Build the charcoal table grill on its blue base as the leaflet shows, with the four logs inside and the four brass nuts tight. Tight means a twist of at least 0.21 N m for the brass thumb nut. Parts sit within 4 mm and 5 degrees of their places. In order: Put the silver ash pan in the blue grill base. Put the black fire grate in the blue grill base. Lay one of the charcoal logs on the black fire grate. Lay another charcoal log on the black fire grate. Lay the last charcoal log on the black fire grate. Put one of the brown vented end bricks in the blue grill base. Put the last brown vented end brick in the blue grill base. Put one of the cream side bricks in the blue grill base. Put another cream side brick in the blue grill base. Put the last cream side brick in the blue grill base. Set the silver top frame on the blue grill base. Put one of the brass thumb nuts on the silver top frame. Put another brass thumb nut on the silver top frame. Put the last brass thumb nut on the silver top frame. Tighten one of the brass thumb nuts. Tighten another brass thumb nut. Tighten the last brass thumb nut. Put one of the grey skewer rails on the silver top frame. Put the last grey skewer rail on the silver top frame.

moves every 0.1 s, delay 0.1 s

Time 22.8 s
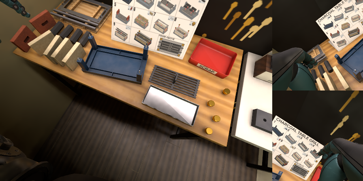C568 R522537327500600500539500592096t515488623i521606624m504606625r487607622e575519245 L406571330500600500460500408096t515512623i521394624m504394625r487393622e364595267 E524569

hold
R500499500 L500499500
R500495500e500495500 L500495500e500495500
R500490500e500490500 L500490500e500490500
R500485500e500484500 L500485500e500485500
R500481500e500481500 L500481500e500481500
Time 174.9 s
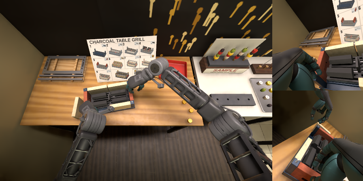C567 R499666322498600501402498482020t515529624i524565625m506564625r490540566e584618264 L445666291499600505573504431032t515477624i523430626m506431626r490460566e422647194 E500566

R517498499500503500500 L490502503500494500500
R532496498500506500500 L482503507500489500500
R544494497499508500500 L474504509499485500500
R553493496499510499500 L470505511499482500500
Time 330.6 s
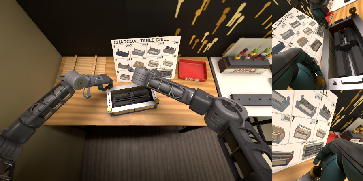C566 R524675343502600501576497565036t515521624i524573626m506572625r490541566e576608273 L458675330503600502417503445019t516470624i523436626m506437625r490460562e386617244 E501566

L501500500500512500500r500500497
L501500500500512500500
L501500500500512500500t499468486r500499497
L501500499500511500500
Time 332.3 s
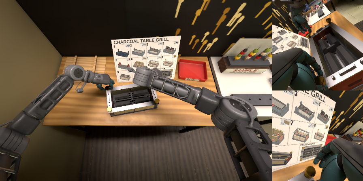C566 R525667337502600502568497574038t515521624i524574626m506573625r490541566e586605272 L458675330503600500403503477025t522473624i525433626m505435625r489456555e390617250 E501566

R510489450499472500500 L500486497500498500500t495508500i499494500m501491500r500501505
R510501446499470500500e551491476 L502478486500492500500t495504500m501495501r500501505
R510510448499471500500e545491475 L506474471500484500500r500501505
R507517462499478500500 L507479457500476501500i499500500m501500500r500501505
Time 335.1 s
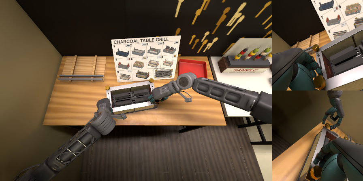C566 R531674309498600499404498471038t515520624i524574626m506573625r490541566e613591263 L464673297501600503549502413038t515480624i524427626m506426625r490459565e407643215 E501566

R498500500500448500500 L500500500500473501500
R499500501500448500500e456501527 L500500500500487501500
R499500501500448499500
R499500501500448499500 L500500501500500500500
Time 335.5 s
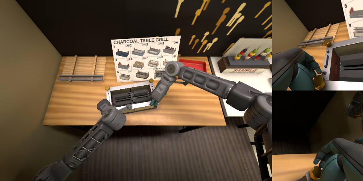C566 R531674309497600498442496419038t515520624i524574626m506573625r490541566e600593271 L464674297499600503569502427038t515480624i524427626m506426625r490459565e416646215 E501566

R500501500500452498500e459494518
R501500501501458498500e467488515
R501499502501470499500
R501500501500485499500
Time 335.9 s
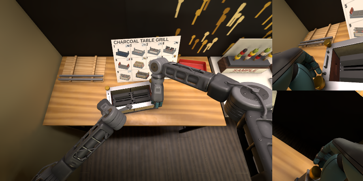C566 R531674309500600497504497400038t515521624i524574626m506573625r490541566e584591279 L464674297499600503569502427038t515480624i524427626m506426625r490459565e417646216 E501566

R501500500
hold
hold
R499500501t500505500i500493500m500495500 Lt500495500i500505500m500504500
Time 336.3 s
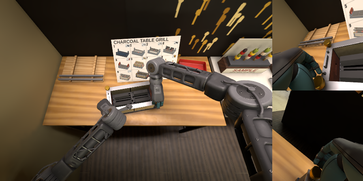C566 R531674309500600497511497401038t515521624i524574626m506573625r490541566e581590280 L464673297499600503568502427038t515480624i524427626m506426625r490459565e416646216 E501566

L499499500
R499500500i499493499m500495500 Li500506500m500504500
R500500500500501500500t500504500i499493499m500495500 L500500499500501500500t500496500i500506500m500504500
R500500500500503500500i500494500m500495500 L500500499500503500500i500506500m500504500
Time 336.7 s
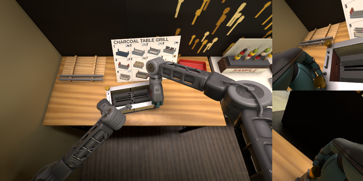C566 R530674309501600497510497401025t515526624i524565625m506567625r490541566e581590280 L464673297499600503568502427027t515475624i524434626m506432625r490459565e416646215 E501566

R500500500500507500500t500504500i500501500m500495500 L500500500500507500500t500496500i500506500m500504500
R500500500501520500500t501500500i500498500m500499500 L500500500500520500500t499501500i500501499m500504500e474492499
R500500500501534500500t501507498i499494498m500497498r500500499e524502493 L500500500500533500500m500504500
R500501500500544501500t501513496i499491497m500494497r500500497 L499500500500544500500t500496499i499505499m500501500
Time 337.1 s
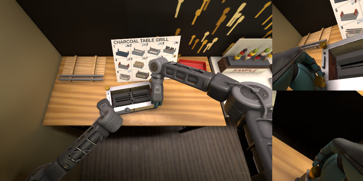C566 R530674309500600498483498402023t515527624i524564626m506565625r490541566e587591278 L464673297499600503546503411024t515475625i524435625m506436625r490459565e406642215 E501566

R501500500500549501500t502519495i498489497m499491497e540503483 L500500500500549500500t501487497i499509498m500502498r500500498
R501500500500551501500t502518495r500500497 L500500499500551500500t501482495i499511497m500506497r500500497
R500500500500552500500r500500497e544497476 L500500499499552499500t501481495i499511497m500508497
R500500500500552500500 L499500499499552499500i498511497r500500497
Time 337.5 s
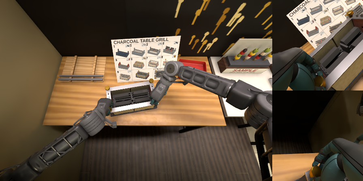C566 R530673309499600498420498440020t514528624i524564626m505563625r490541562e603590268 L464672297501600503473503404020t515472624i524437625m506436625r490459563e382626219 E501566

R500500500500550501500m500493497r500500497e538492475 L499501500499551499500r500500497
R501500499501546501500t502516495i498491497m500494497 L499501500500546499500
R500500500501541501500t502514496i499492497m501495497r500501497e523483485 L499500500500541499500r500499497
R500501500500537501500t503516495i498490497m500493497 L499500500499536499500e494478524
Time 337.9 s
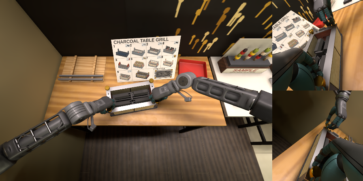C566 R531674309498600500400498501020t514528624i524563625m506564625r490541558e617586261 L464673296503600502419503441020t515472624i524437626m506436625r490459559e373612226 E501566

R500500500500530500500t503517495r500501498 L499500501499530500500
R500500499500525500500r500501498 L499500501500525500500i498512496r500499498
R500500499500522500500t503515496i498490497m500494498r500501499e505492497 L500500500500523500500
R499500499500522501500t503514496i499491497r500501499e507510490 L500500500499523500500
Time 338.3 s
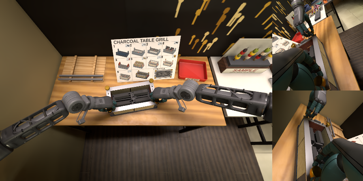C566 R531674309498600501408498539020t514528624i524564626m506564625r490542556e620580260 L464674296504600501403504476020t515472624i524437626m506436625r490458557e373609233 E501566

R499501499500525500500t503512497i499492498m500495498e511528480 L500501500499525500500
R500501499500529500500t503514496m500494497 L499501500500529500500
R500500499500532500500t504516495i498491497m500493497 L499500500500531500500e514503522
R500501499500536500500t504517495i498490497m500492497 L500501501500535501500
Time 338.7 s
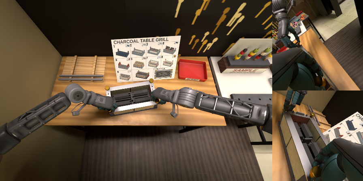C566 R531674309499600501430498571020t514528624i524564626m506564625r490543555e623591252 L464674296504600499401504516020t515472624i524437626m506436625r490457556e378610240 E501566

R500501500500543500500 L500501501500542501500
R500500500500550500500 L500501501500549500500
R499500500501552499500 L500501501500552500500
R499500500501553499500e466532512 L500501501500552501500e533494537
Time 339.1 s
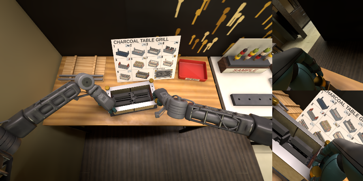C566 R531674309500600502489498599020t514528624i524563626m506564625r490543555e617605251 L464674296503600498433504574020t516472624i524437626m506436625r490457556e390612254 E501566

R500500500500553500500 L500501501500552501500
R500500500500550500500e459524516 L500501501500549501500
R499500500500544499500 L501500501501543501500e524489524
R499500500499532498500 L501500501501532501500e516485520
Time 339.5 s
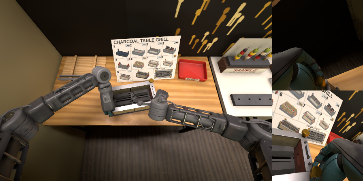C566 R531674309500600502550498586020t514528624i524563626m506564625r490543555e605614255 L464674296501600497489503599020t516472624i524437626m506436625r490457556e399610263 E501566

R500500499499516499500 L500500501500516501500
R500500499
hold
hold
